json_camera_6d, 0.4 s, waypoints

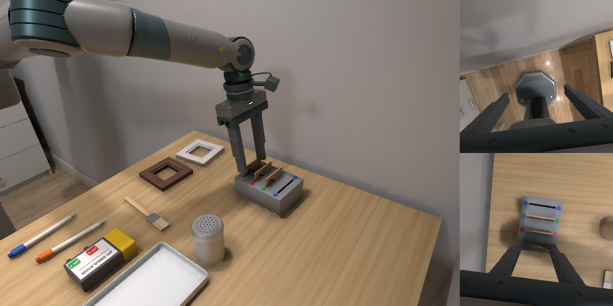R 54 20 763, 18 89 42, -67 42 -61, 64. L -539 -475 1016, 4 85 53, 72 35 -61, 128. Camera 507, -5 -84 -53
{"right": {"position": [0.054, 0.020, 0.763], "rotation": [0.722, 0.170, -0.671, -0.669, 0.421, -0.613], "gripper": 0.064}, "left": {"position": [-0.539, -0.475, 1.016], "rotation": [0.697, -0.408, 0.590, 0.716, 0.346, -0.606], "gripper": 0.128}}

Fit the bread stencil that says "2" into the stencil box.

{"right": {"position": [0.054, 0.021, 0.764], "rotation": [0.716, 0.175, -0.676, -0.675, 0.418, -0.608], "gripper": 0.083}, "left": {"position": [-0.539, -0.475, 1.016], "rotation": [0.697, -0.408, 0.590, 0.716, 0.345, -0.607], "gripper": 0.128}}
